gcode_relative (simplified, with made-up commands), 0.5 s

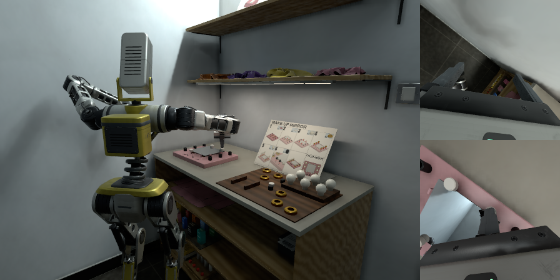R 609 -335 74, 31 2 -95, 9 -100 0, 0. L 391 287 169, 12 32 -94, 94 -34 0, 110. Base. Camera -1018 -482 493, 96 14 -22, 14 -99 -1

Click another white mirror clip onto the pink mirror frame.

T1 G91 G1 X0.5 Y-0.1 Z11.3 A0.0 B0.0 C0.0 S0.5
